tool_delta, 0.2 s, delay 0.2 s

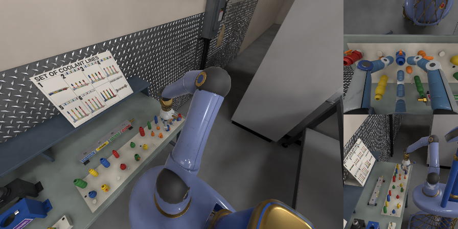R -29 659 515, 0 100 -1, -94 0 -35, 34, tips 0 -27 146, 21 12 146, -21 12 146. Base. Camera 730, 0 74 67, 100 0 0

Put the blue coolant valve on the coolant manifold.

R499500523500499501492t500507500i498499501m504498501 B500500500
